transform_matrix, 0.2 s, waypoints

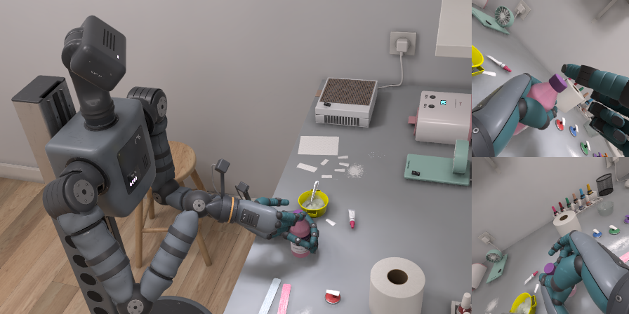R 486 28 152, 50 77 -41, 84 -54 0, 26, tips 15 18 124, 15 75 125, 6 43 74, -10 40 66, -22 39 59. L 527 5 69, 66 -75 -8, -75 -66 -6, 0, tips 16 -40 120, 22 -55 123, 5 -44 120, -12 -53 122, -26 -58 107. Camera 768 -909 1041, -32 74 -60, 94 32 -11
right matrix: 0.222 0.840 0.496 0.486 0.343 -0.543 0.766 0.028 0.913 0.000 -0.409 0.152; gripper: 0.026; thumb: 0.015 0.018 0.124; index: 0.015 0.075 0.125; middle: 0.006 0.043 0.074; ring: -0.010 0.040 0.066; little: -0.022 0.039 0.059
left matrix: 0.007 -0.752 0.660 0.527 -0.098 -0.657 -0.748 0.005 0.995 -0.059 -0.078 0.069; gripper: 0.000; thumb: 0.016 -0.040 0.120; index: 0.022 -0.055 0.123; middle: 0.005 -0.044 0.120; ring: -0.012 -0.053 0.122; little: -0.026 -0.058 0.107

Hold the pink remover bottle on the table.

right matrix: 0.222 0.840 0.495 0.490 0.343 -0.543 0.767 0.037 0.913 0.000 -0.408 0.134; thumb: 0.015 0.018 0.125; index: 0.015 0.076 0.125
left matrix: 0.010 -0.750 0.661 0.527 -0.092 -0.659 -0.747 0.006 0.996 -0.054 -0.076 0.065; thumb: 0.016 -0.068 0.107; index: 0.020 -0.042 0.118; middle: 0.005 -0.044 0.119; little: -0.026 -0.055 0.107
